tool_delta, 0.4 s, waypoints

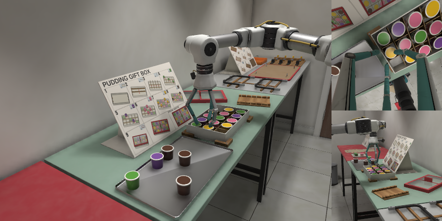R 142 406 895, 4 100 6, 100 -4 -7, 51, tips 0 -32 200, 27 16 200, -28 16 200. Base. Camera 482, -1 37 93, 100 4 0

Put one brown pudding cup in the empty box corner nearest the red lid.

R380387481504494484501t500500500i500500500m499500500 B500500500
